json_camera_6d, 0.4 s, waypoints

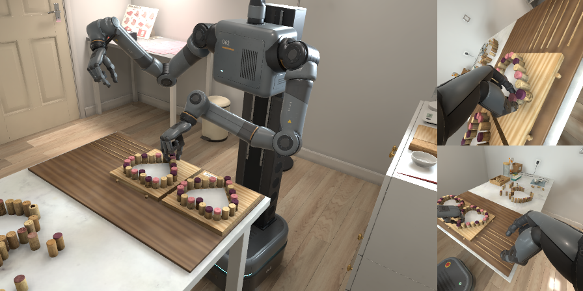R -429 -253 1315, 44 84 33, -39 51 -77, 21, tips 17 21 124, 26 73 125, 6 44 75, -13 40 67. L -166 43 1205, 3 97 24, 87 -14 48, 8, tips 17 -28 123, 25 -61 125, 6 -45 63, -14 -43 56. Base. Camera 675, 6 -88 -47
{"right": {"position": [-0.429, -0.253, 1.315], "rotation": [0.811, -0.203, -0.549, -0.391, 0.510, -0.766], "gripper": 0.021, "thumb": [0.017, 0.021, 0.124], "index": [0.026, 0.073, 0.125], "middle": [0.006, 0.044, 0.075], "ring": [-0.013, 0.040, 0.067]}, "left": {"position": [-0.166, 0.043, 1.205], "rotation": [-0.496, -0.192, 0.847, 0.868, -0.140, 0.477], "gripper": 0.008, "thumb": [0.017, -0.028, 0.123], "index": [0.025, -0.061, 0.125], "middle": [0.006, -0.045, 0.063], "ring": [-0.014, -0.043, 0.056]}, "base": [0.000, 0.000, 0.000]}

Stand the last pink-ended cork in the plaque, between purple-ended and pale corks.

{"right": {"position": [-0.429, -0.253, 1.315], "rotation": [0.811, -0.203, -0.549, -0.391, 0.510, -0.766], "gripper": 0.021, "thumb": [0.017, 0.021, 0.124], "index": [0.025, 0.073, 0.125], "middle": [0.006, 0.044, 0.075], "ring": [-0.013, 0.040, 0.066]}, "left": {"position": [-0.167, 0.041, 1.204], "rotation": [-0.496, -0.192, 0.847, 0.868, -0.141, 0.477], "gripper": 0.011, "thumb": [0.017, -0.026, 0.123], "index": [0.025, -0.063, 0.125], "middle": [0.006, -0.045, 0.063], "ring": [-0.013, -0.042, 0.056]}, "base": [0.000, 0.000, 0.000]}
